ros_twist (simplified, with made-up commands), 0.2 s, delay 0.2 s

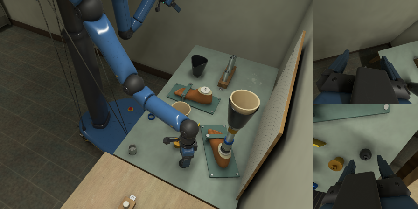R 535 -528 63, 0 0 -100, 25 -97 0, 66. L 372 506 288, 50 50 -71, 71 -71 0, 94. Base. Camera 491 -1100 1044, -10 67 -74, 99 15 0

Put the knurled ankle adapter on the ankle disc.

right_twist: {linear: {x: -0.001, y: 0.000, z: -0.096}, angular: {x: 0.00, y: 0.00, z: 0.00}}
right_gripper: {position: 0.066}
left_twist: {linear: {x: 0.000, y: 0.000, z: 0.000}, angular: {x: 0.00, y: 0.00, z: 0.00}}
left_gripper: {position: 0.094}
cmd_vel: {linear: {x: 0.000, y: 0.000}, angular: {z: 0.00}}
